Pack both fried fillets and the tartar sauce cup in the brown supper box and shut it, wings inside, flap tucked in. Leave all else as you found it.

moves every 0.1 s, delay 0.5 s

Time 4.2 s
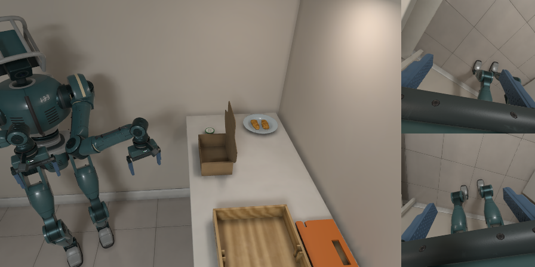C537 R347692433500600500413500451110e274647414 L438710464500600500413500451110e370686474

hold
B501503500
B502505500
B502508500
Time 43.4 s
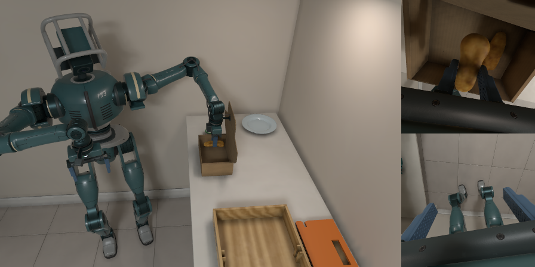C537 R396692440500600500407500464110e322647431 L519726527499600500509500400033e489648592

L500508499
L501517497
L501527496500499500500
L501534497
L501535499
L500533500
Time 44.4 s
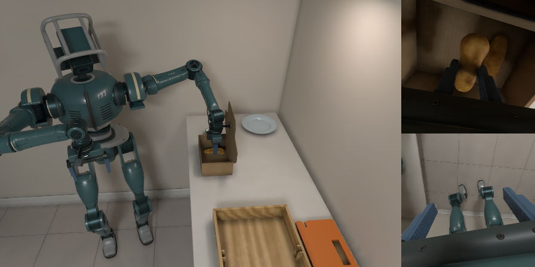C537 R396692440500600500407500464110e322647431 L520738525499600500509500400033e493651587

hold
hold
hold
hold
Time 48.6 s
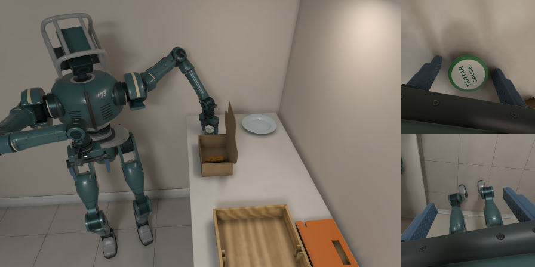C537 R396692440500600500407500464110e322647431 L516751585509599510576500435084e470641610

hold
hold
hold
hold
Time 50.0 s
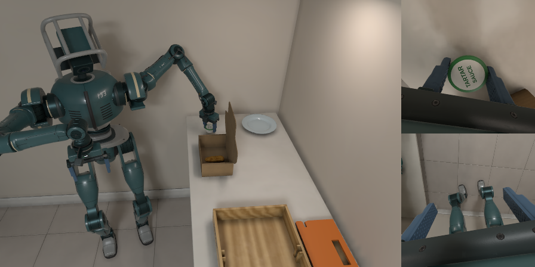C537 R396692440500600500407500464110e322647431 L517740581508599510580499439057e467636611

L503495455500487500500
L503500464500490500500e522515483
L503502475500493500500e515514489
L502501487
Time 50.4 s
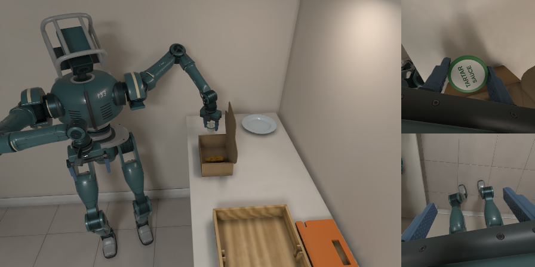C537 R396692440500600500407500464110e322647431 L517729566506599512589500454057e471636608

L501500496
hold
hold
hold
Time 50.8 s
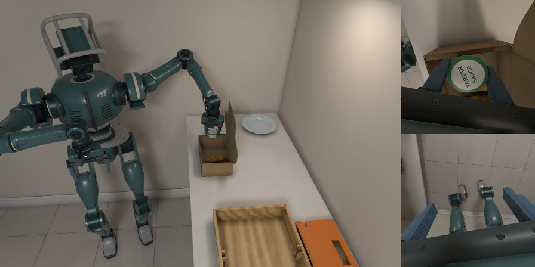C537 R396692440500600500407500464110e322647431 L518726547503599513596500472057e482641600

L500508499
L500517498
L499527497500501500500
L499532497
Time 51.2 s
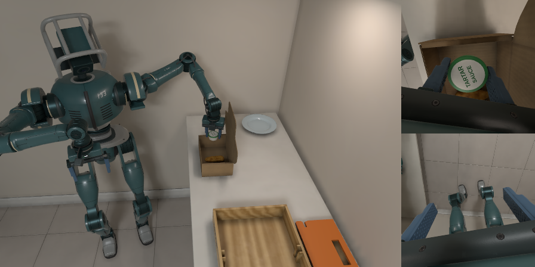C537 R396692440500600500407500464110e322647431 L519727544503599513597500475057e484643598

L500534499
L500531500
L500525501
L500517500
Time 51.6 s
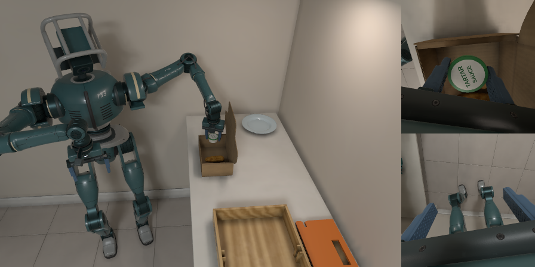C537 R396692440500600500407500464110e322647431 L519732543503599513597500474057e485644597

L500510500
L499506500500500500513
L500503500
L500501500
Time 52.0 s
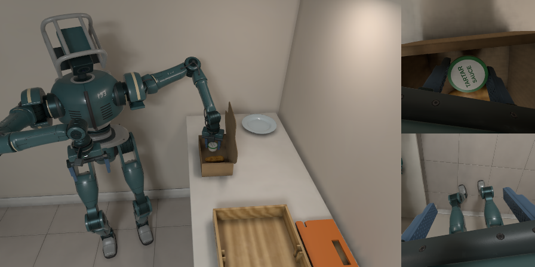C537 R396692440500600500407500464110e322647431 L519747542503599513596500474057e490648590

hold
hold
hold
L500491500
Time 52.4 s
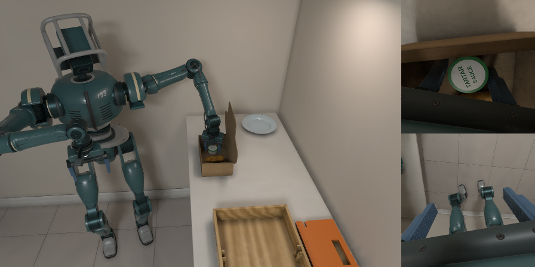C537 R396692440500600500407500464110e322647431 L518750542503599513596500474067e491649589

L500481500
L500469500
L499461499e487491516
L493459499e486491516
L487460498e486490515
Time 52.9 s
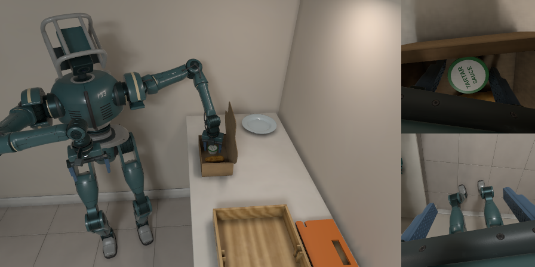C537 R396692440500600500407500464110e322647431 L518750543503599513596500474070e491649589

L485469499e488492512
L486480499
L491490499
hold
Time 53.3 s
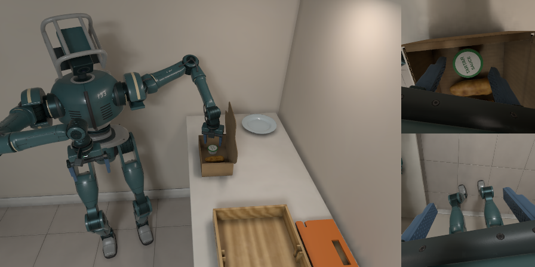C537 R396692440500600500407500464110e322647431 L518735542504599512596500474070e487646594

hold
L500500500
hold
B503499505
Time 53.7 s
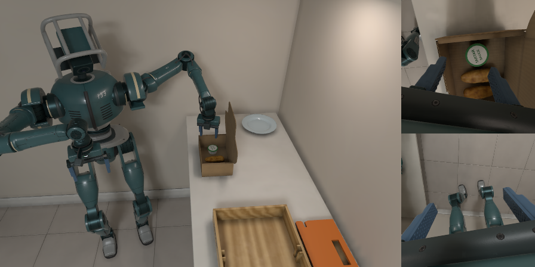C537 R396692440500600500407500464110e322647431 L512723542504599513596500474070e482642599

B508497514
B513495525
B518494534
B523492543
B528491552
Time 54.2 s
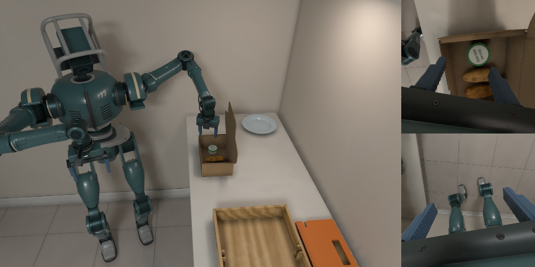C537 R396692440500600500407500464110e322647431 L512723542503599513597500474070e482642600

B532489559
B536488565
B539488571
B540488575
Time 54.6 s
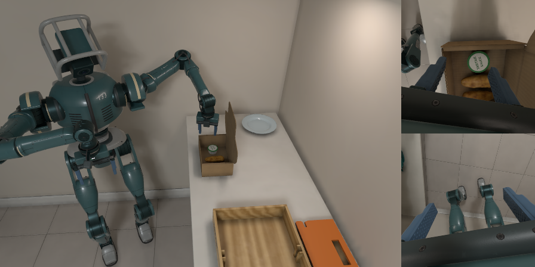C537 R405692436500600500410500456110e330647422 L511723548502599513598500482070e478642602

B541487577
B542487578
B543487579
B543487579
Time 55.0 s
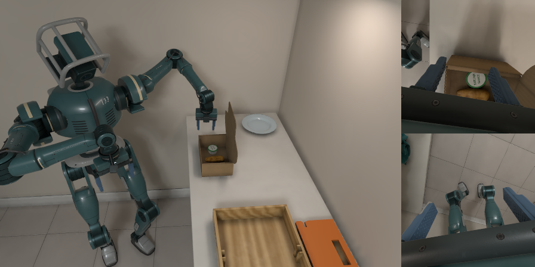C537 R425692429500600500420500440110e352647403 L509723559500599513600500501070e466642606

B541487576
B538488571
B536489567
B533489561
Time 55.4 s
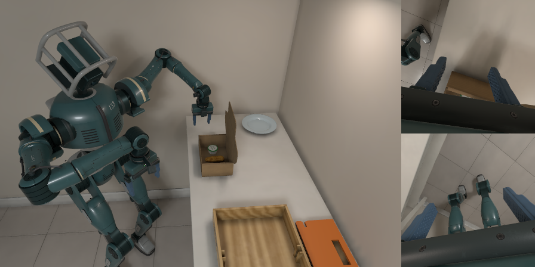C537 R452692427500600500436500423110e387647385 L503723573497599513597500524070e451642608

B529490554
B524492545
B520493536
B515495527
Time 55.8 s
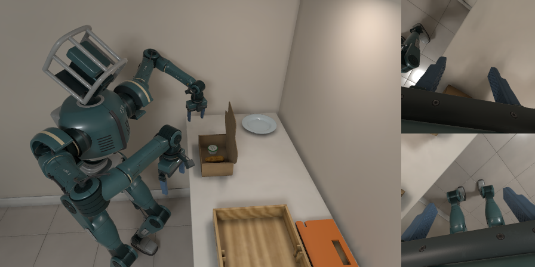C537 R478692430500600500456500410110e425647374 L494723584494599512589500546070e435642607

B509497517
B503499508
hold
hold
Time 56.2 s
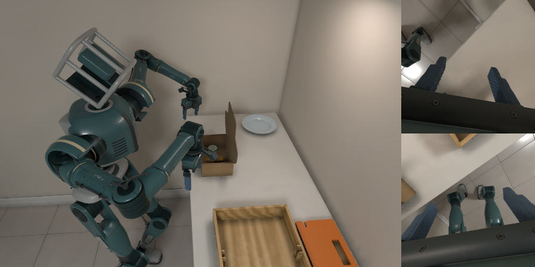C537 R495692436500600500470500405110e453647373 L487723590492599511581500559070e424642604

hold
hold
R503500505502502502460 L503497498497501499470
R507500511505505504460 L507493495494502497500
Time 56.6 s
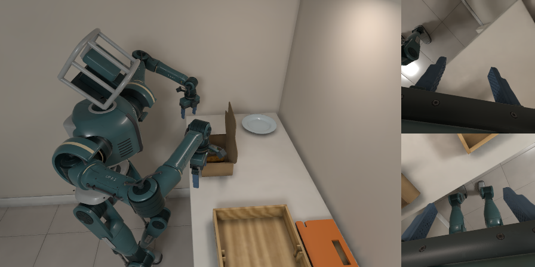C537 R499692439500600500474500403110e462647373 L484723592492599510578500562070e420642602

R512501517508509506460 L512490493491504496500
R516501522510511508460 L514487491488505495500
R517500524511512509460 L516486489486505495500
R517500524511512509460 L516485489486506494500
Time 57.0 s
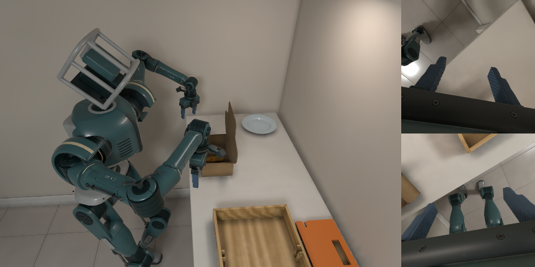C537 R499692439499600501473501404107e463647374 L485723592492599508579501562066e420642602

R518500525511512509500 L516484489485506494500
R518500525511512509500 L516484489485505494500
R517500524511512509500 L516484489486505495500
R517500524511512508500 L516484489486506495500
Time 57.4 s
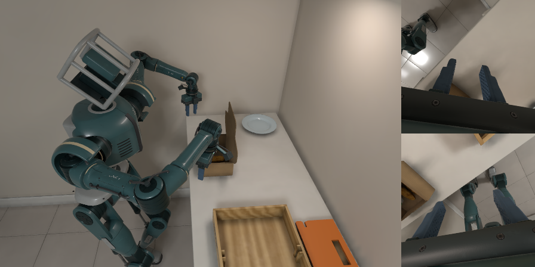C537 R506692448489598516458510410071e467651380 L490717588499600492583505556040e419643602

R518499524511512508500 L516484489486506494500
R518499524510512509500 L515484489486505494500
R518499523511512509500 L515484489486505494500
R517500522511512508500 L515483489486506495500
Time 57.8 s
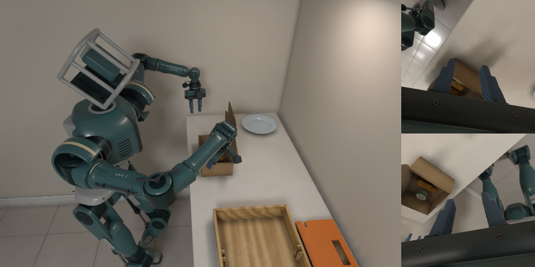C537 R513692457481593533443517420040e470654386 L497711584505596473587509548040e419646603

R516500521511512508500 L515483489486506495500
R516499521511512509500 L516483489485505494500
R515500519511512509500 L517485490485505494500
R514500518511512508500 L519487489486506494500
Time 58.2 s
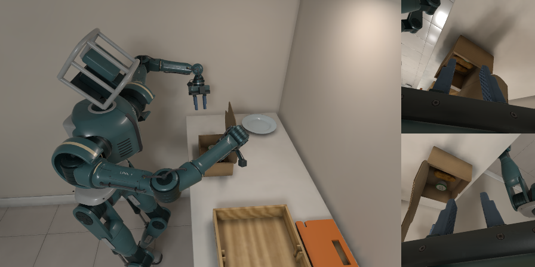C537 R521692468477583551427520435040e473659395 L503704579510588453592511538040e422649604

R514501516511512508500 L521490488486506495500
R513501515511512509500 L524492487486505495500
R512501515511512509500 L528495487486505494500
R513500515510512509500 L531498487486505494500
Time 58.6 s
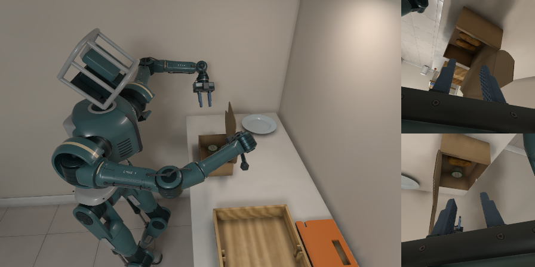C537 R529691478478568570413518455040e475664404 L511695573511572432596510526040e430653604

R513501514511512509500 L532501486486505495500
R512501513511511508500 L532503486487505495500
R510501510509509507500 L526502489490504496500
R507500507506507505500 L518501492493503497500
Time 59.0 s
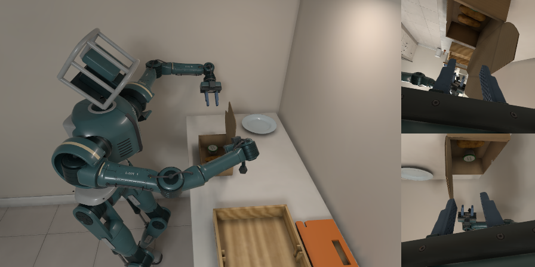C537 R534692484483554582405512472040e475668407 L520692568510557419598507516040e438656604

R503500504 L509501496496501498500
R501500501 L503500499
R500500500500500500500
hold
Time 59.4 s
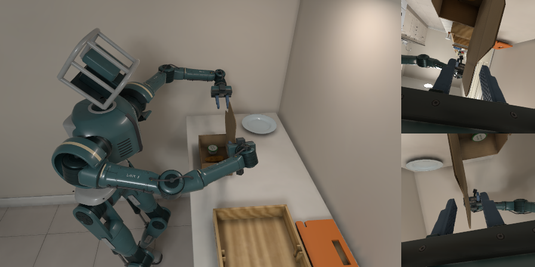C537 R539692490491538592401503489040e475674409 L533692562506539408600502507040e455661600

R500500500
Re501493497
Re502488495
Re502487495
Re502488497
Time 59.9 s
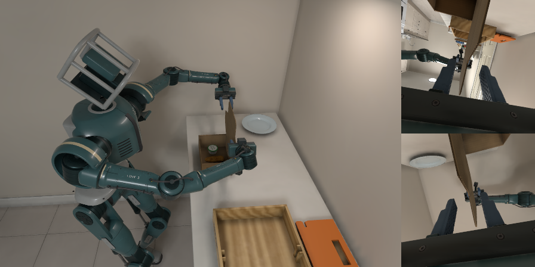C537 R541692491495534594400500494040e474676410 L537692561505534406600500505040e461663597

R500500500e501488497
Re501489498
Re501488499
hold
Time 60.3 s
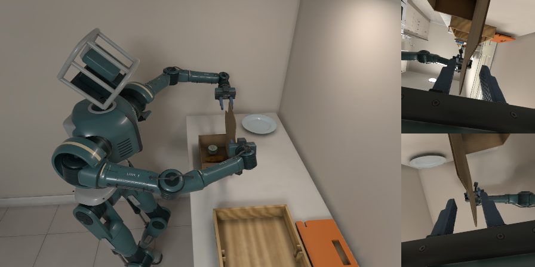C537 R541692491495534594400500494040e475674409 L537692561505534406600500506040e461663597

hold
hold
R499508503500500500477 L501508498500500500477
R498517507 L501517495
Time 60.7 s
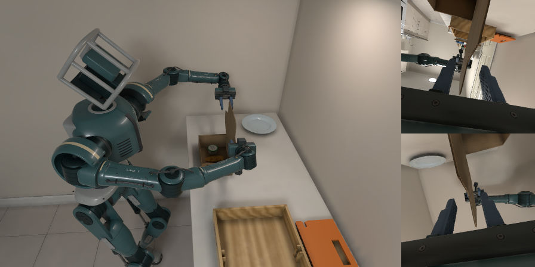C537 R541692491495534594400500494040e475668408 L537692561505534406600500506040e461663597

R498528510 L501527492
R499535511500501500485 L501535490500499500482
R500538510500503500500 L500539491500497500500
R500535508500505500497 L500536493500495500497
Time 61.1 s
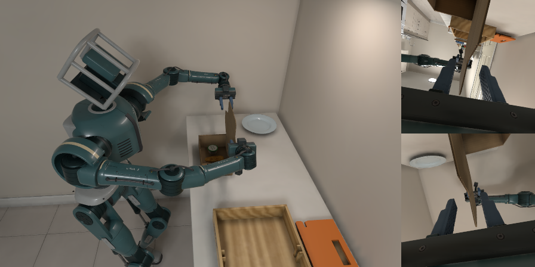C537 R541692491495534594400500494040e476667408 L537692561505534406600500506040e461663597

R500528505500508500500 L500528495500491500500
R499520503500512500500 L500520496500488500500
R499511501500515500500 L499510499500485500500
R499503500500517500500e496496468 L499503500501482500500
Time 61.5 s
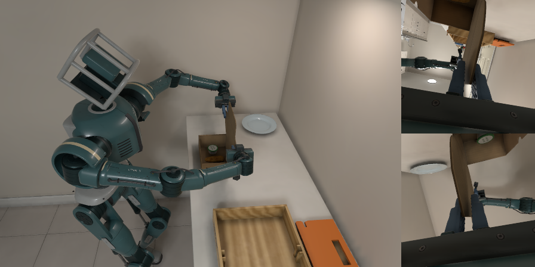C537 R540705495496534594400500495012e475673412 L537705557506534406600500507012e462665596

R498500500500518500500 L499500500501481500500
R499500500500519500500 L499500500500481500500
R499500500500519500500 L499500500500482500500
R499499500500519500500 L499500500500482500500
